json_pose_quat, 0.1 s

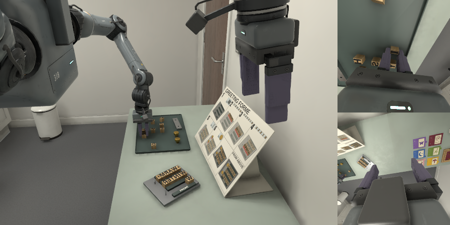R 512 -358 532, 15 -1 -99, -1 -100 1, 94. L 270 392 28, 0 0 -100, -100 -1 0, 21. Base. Camera 348 -714 697, 4 89 -45, 100 -6 -2
{"right": {"position": [0.512, -0.358, 0.532], "rotation": [0.006, 0.997, -0.004, 0.074], "gripper": 0.094}, "left": {"position": [0.270, 0.392, 0.028], "rotation": [0.000, 0.712, -0.702, 0.002], "gripper": 0.021}, "base": [0.000, 0.000, 0.000]}

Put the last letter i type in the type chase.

{"right": {"position": [0.512, -0.358, 0.533]}, "left": {"position": [0.270, 0.392, 0.033], "rotation": [0.000, 0.711, -0.703, 0.002], "gripper": 0.012}}
